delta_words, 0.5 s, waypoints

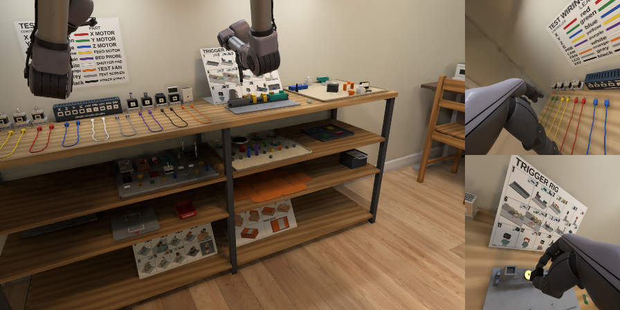R 33 231 1461, -1 100 0, 17 0 98, 4, tips 15 33 124, 21 58 125, 5 45 63, -12 43 56, -28 40 51. L -617 96 1113, -26 97 2, 93 25 -28, 96, tips 15 12 123, 26 -105 124, 5 -106 125, -16 -106 122, -40 -102 103. Base. Camera 1236, -2 39 92, 100 5 0

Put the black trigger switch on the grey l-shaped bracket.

R left 15 down 5 away 2 cw 21 close 4t505520493i498480491m500500500r500500500l500500500 L right 0 B500500500
